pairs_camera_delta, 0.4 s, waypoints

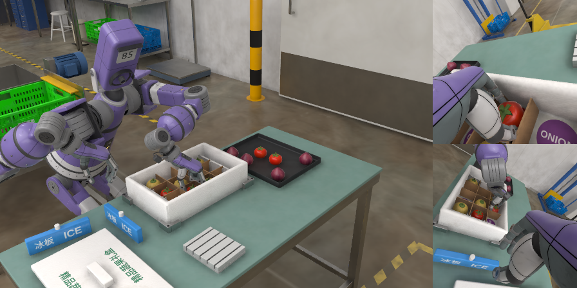R -349 101 1301, 4 89 46, 91 -22 35, 32, tips 15 23 124, 21 70 126, 4 70 126, -13 70 122. L -82 160 1538, 7 92 39, -100 8 -1, 25, tips 16 -19 124, 15 -73 125, 6 -45 63, -10 -43 55. Base. Camera 905, -4 -89 -46

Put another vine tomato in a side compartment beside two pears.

R: position x=+0 y=+0 z=+0 grip=+1 thumb thumb_x=+0 thumb_y=+0 thumb_z=+0 index index_x=+0 index_y=+0 index_z=+0 middle middle_x=+0 middle_y=+0 middle_z=+0 ring ring_x=+0 ring_y=+0 ring_z=+0 | L: position x=+0 y=+10 z=+5 rotation rx=+0.0 ry=+0.0 rz=-0.1 grip=-16 thumb thumb_x=+1 thumb_y=-12 thumb_z=-2 index index_x=+1 index_y=+11 index_z=-2 middle middle_x=+0 middle_y=+1 middle_z=+1 ring ring_x=+0 ring_y=+0 ring_z=+0 | base forward=+0 left=+0 turn_left=+0.0
